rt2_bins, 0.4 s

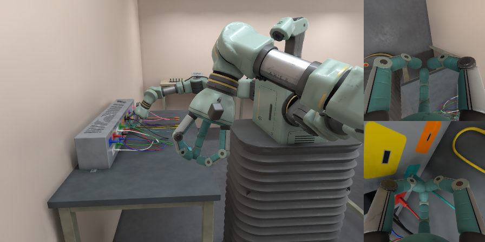R 711 -497 43, 55 -2 -83, -83 3 -55, 0, tips 0 -5 131, 7 3 132, -7 3 132. L 419 409 269, 36 13 -93, 87 32 38, 12, tips 0 14 132, 12 -7 132, -12 -7 133. Base. Camera 458 829 487, -4 -95 -30, -100 4 -2

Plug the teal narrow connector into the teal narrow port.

0 133 127 131 128 127 129 226 128 128 128 128 128 128 129 127 128 128 128 128 128 128 128 232 128 128 128 128 128 128 128 128 128 128 128 128
